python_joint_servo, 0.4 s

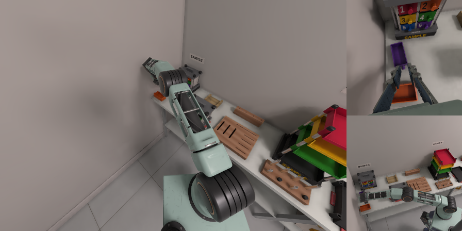R joints -18 69 4 42 -35 60 -106, 772 140 48, 34 -34 -88, -63 -77 5, 24. Torso joints 339. Base. Camera -4 131 647, 63 -3 -78, -6 -100 0
arm.servo_j([-0.321, 1.207, 0.077, 0.732, -0.608, 1.052, -1.858])
arm.gripper.move(0.024)
torso.move(0.339)
base.move(0.000, 0.000, 0.000)

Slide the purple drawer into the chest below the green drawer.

arm.servo_j([-0.326, 1.238, 0.077, 0.719, -0.607, 1.033, -1.844])
